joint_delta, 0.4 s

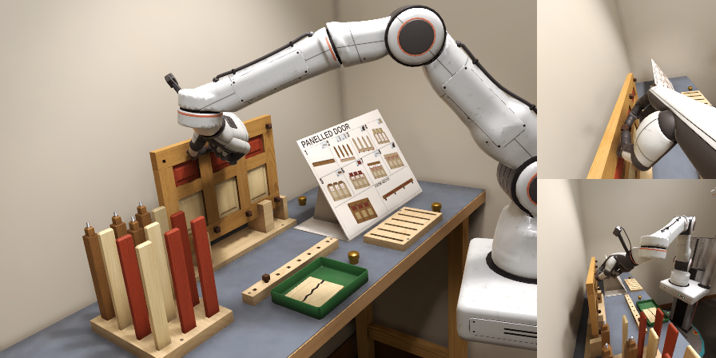R joints -17 32 77 -88 92 139, 790 -20 289, 69 -30 -66, -40 -92 0, 0, tips 25 52 154, 26 81 156, 9 64 89, -15 60 80, -31 60 73. Torso joints 471. Base. Camera 99 1050 610, 42 -85 -30, -91 -41 -11

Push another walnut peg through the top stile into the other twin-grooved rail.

R505514480500498493501t501506497i501494497m500500500r500500500l501500500
